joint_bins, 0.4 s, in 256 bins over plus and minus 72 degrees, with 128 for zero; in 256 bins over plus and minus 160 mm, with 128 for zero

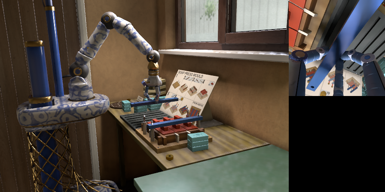R joints 14 30 -18 109 13 44 -130, 444 -213 130, -1 0 -100, -1 100 0, 20, tips 0 -26 146, 9 11 142, -8 11 141. Torso joints 542. Base. Camera -87 -1509 468, 33 92 -21, 94 -35 -4

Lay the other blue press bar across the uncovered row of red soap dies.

145 140 126 106 131 139 110 10 128 128 128 128 128 128 128 128 128 128 128 128 128
